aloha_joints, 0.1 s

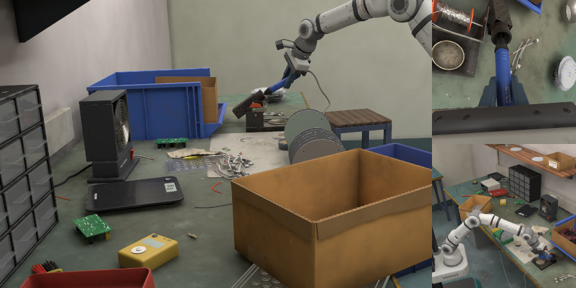R joints 33 36 71 3 40 -72, 696 -404 905, 48 -27 -84, 48 -72 50, 22. Torso joints 296. Camera 250 1390 1201, 36 -89 -27, -93 -36 -5
[0.576, 0.632, 1.241, 0.053, 0.691, -1.263, 0.20, 0.296]

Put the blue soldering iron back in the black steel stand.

[0.563, 0.655, 1.215, 0.043, 0.691, -1.244, 0.00, 0.296]
